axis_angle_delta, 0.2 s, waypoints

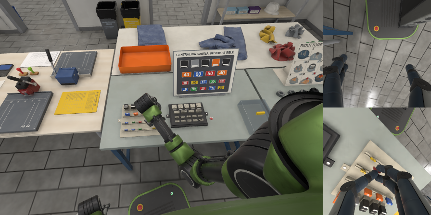R 505 -114 880, -5 17 -98, -47 87 17, 0, tips 0 -6 144, 12 7 146, -12 0 144. L 129 254 720, 4 2 -100, -99 11 -4, 126, tips 0 75 145, 12 -74 147, -12 -74 147. Base. Head -21 56. Camera 98 -24 1655, 52 -20 -83, -35 -94 0

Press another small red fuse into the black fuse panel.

right position: -0.8 -6.8 0.2; rotation: 0.23 0.95 -0.21 1.2; gripper: 0.1; thumb: 0.0 1.1 -0.6; index: 0.0 -1.3 -0.5; middle: 0.0 -0.6 -0.3
left position: 0.0 0.0 0.0; rotation: 0.96 -0.27 0.11 0.1
base: 0.0 0.0 0.0
head: -0.1 0.0
